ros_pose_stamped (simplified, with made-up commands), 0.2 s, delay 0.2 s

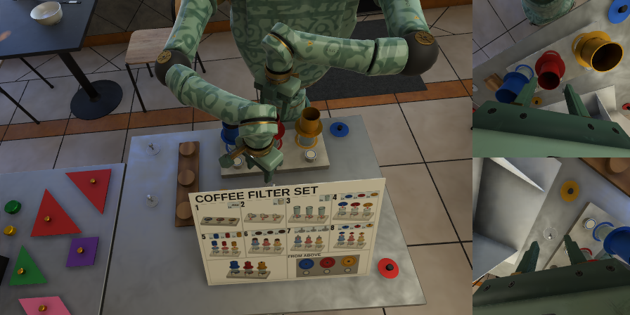R 548 -98 163, 0 0 -100, -67 -74 0, 50. L 369 -59 189, 10 -6 -99, 54 84 0, 54. Base. Camera 912 -77 838, -51 -11 -85, -6 99 -9
right_pose: {position: {x: 0.5482, y: -0.0978, z: 0.1630}, orientation: {x: 0.933, y: -0.360, z: 0.000, w: 0.002}}
right_gripper: {position: 0.0497}
left_pose: {position: {x: 0.3685, y: -0.0591, z: 0.1893}, orientation: {x: 0.280, y: 0.958, z: -0.016, w: 0.055}}
left_gripper: {position: 0.0544}
base: {forward: 0.0000, left: 0.0000, turn_left: 0.000}

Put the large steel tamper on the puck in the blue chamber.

right_pose: {position: {x: 0.5279, y: -0.0649, z: 0.0968}, orientation: {x: 0.931, y: -0.365, z: -0.001, w: 0.003}}
right_gripper: {position: 0.0295}
left_pose: {position: {x: 0.3669, y: 0.0263, z: 0.2100}, orientation: {x: 0.280, y: 0.959, z: -0.011, w: 0.038}}
base: {forward: 0.0000, left: 0.0001, turn_left: 0.000}
